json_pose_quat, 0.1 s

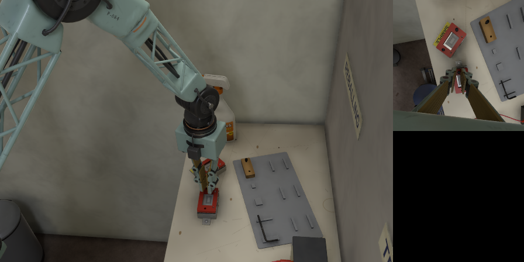R 498 553 61, 0 0 -100, 96 -27 0, 14. Camera 691 -274 1059, -18 72 -67, 98 16 -9
{"arm": {"position": [0.498, 0.553, 0.061], "rotation": [0.001, 0.798, 0.603, 0.001], "gripper": 0.014}}

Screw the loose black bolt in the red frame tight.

{"arm": {"rotation": [0.001, 0.681, 0.732, 0.001]}}
